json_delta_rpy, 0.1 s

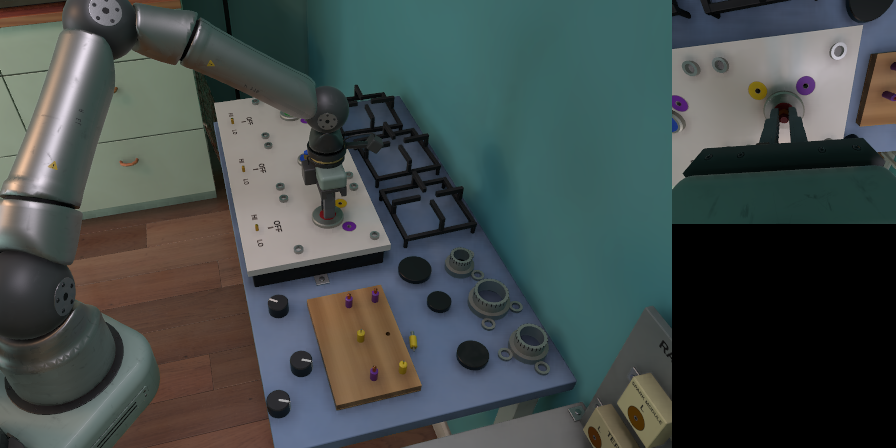R 540 -160 85, 0 0 -100, -74 -67 0, 13. Base. Camera -192 -582 854, 63 35 -69, 48 -88 0

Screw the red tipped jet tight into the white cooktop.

{"arm": {"rotation": {"roll": 0.0, "pitch": 0.0, "yaw": -0.2}, "grip": 0.21}}
